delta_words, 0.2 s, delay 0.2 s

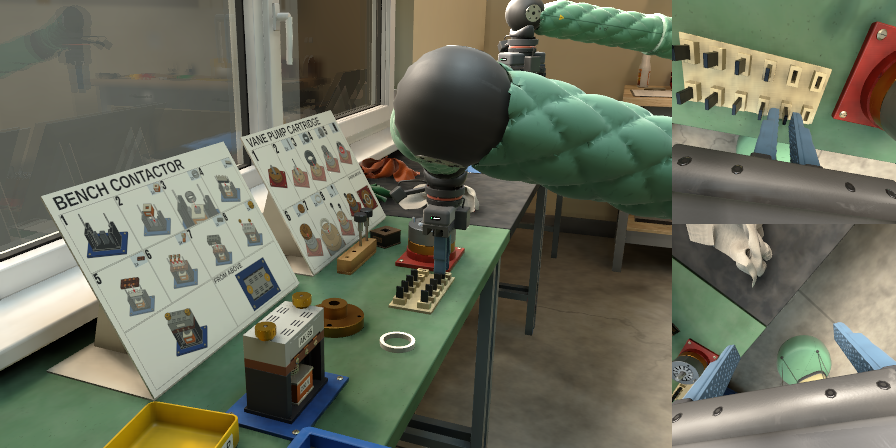R 438 194 1558, 0 100 -1, 87 0 49, 110. L 191 431 1106, 0 100 0, 41 0 91, 14. Camera 474, 0 30 95, 100 1 0

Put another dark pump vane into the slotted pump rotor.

R right 0 L right 1 up 1 away 2
